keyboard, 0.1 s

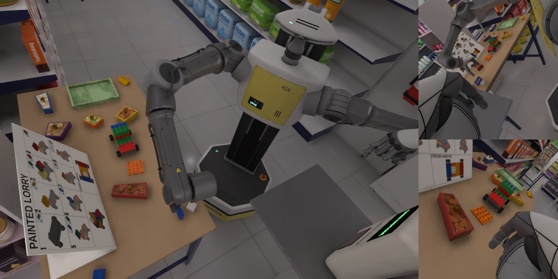R -14 772 362, -1 100 1, -65 -1 76, 55, tips 11 2 134, 16 99 135, 7 47 80, -11 43 71. L 623 489 395, 1 100 0, 100 -1 -9, 55, tips 11 -2 134, 16 -100 136, 7 -47 80, -11 -44 71. Base. Camera 867, 13 77 62, 99 -16 0

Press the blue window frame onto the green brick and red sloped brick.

R> d10 f7 s12 e4 L> x1
